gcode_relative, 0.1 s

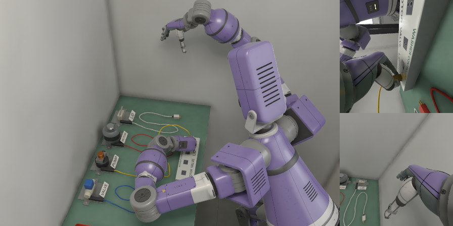R 608 -59 440, 12 -2 -99, 99 5 12, 96, tips 15 -12 123, 21 106 124, 4 106 125, -13 107 122. L 419 36 50, 45 -70 -56, 84 54 0, 6, tips 11 -34 123, 15 -63 126, 7 -46 62, -10 -43 56. Base. Camera -248 847 1208, 51 -52 -68, -72 -69 0

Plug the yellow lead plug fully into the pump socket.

T2 G91 G1 X-1.6 Y2.3 Z4.8 A0.0 B0.0 C0.0 S6.8
T2 M100 (index) 0.0 -1.2 0.1
